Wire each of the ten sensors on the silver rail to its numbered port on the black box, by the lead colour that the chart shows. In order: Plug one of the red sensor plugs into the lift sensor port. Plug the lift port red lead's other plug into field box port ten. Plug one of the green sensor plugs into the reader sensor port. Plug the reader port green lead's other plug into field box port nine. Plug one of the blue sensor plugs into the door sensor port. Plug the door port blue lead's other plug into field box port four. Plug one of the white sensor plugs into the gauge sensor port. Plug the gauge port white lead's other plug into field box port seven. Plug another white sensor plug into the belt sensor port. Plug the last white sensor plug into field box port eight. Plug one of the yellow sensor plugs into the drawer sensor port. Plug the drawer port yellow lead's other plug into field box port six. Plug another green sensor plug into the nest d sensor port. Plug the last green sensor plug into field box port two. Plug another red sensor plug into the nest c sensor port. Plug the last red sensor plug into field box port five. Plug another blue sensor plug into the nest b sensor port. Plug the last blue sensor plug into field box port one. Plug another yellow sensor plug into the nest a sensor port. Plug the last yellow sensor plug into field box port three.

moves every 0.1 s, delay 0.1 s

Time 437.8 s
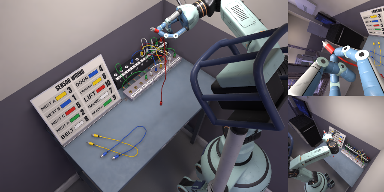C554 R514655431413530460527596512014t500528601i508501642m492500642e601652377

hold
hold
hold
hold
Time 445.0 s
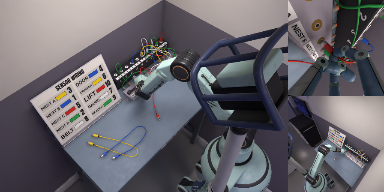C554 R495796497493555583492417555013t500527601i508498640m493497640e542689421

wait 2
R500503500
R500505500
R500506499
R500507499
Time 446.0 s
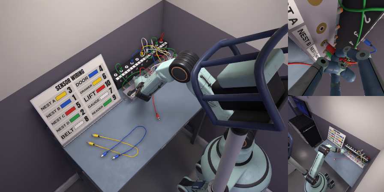C554 R495799497493555583492416554013t500527601i508503641m493502641e541691422

R500511499
R500510500t500500499
R500512500i484493489m516492489
R500513500i484492489
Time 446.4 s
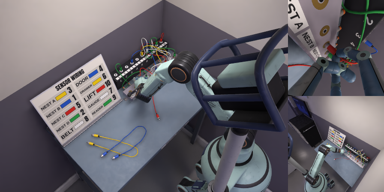C554 R495800496492554584493416554015t500528600i508505642m492504641e540692422

R500514500
R500514501
R500513501
hold
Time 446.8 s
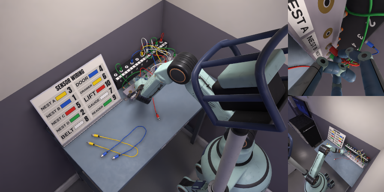C554 R495801495492554584493416553018t500528600i508509642m492508642e539693422

hold
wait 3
R500508503
R500503504
R500498505
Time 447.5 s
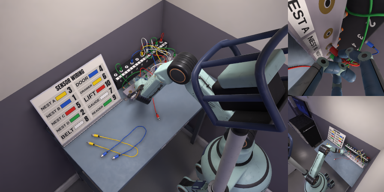C554 R495801495492554584493416553018t500528600i508509642m492508642e539693422

R500493504
R500493503
R500495502
Rt500500502
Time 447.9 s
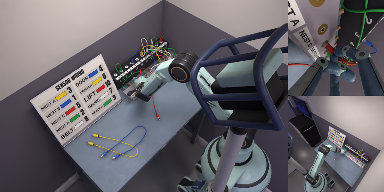C554 R495799497493555583492417555014t500528600i509500641m492499640e541691422

Rt500500499m516499491
R500498499i484500491
Rt500500499
Ri505503501m494504503
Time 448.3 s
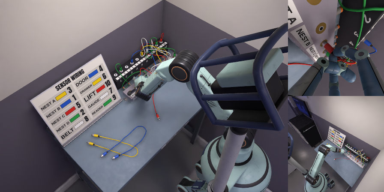C554 R495798497493555583492417555014t500528600i508498640m493496640e541690422

Rt500500501i509505500m489506502
Rt500500501i508505499m490506501
R500501500t500500502i510507502m489507503
Ri504506505m495507504
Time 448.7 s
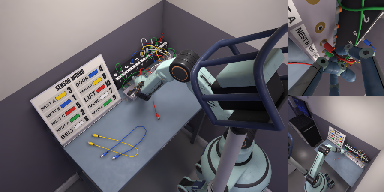C554 R495798497492555583492417555022t500528601i514501640m485501641e541690422

Ri498504504m500505504
Ri496502503m504504503
Rt500500499i497502503
Rt500500498
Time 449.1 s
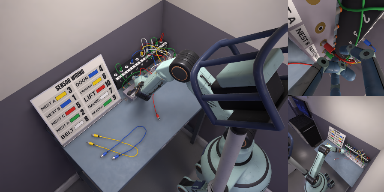C554 R495798497493555583492417555027t500528602i516507644m483508646e541690422

hold
Rm501500500
hold
Rt500500501
R500499498t500500502
R501495488
R502490478498500500500
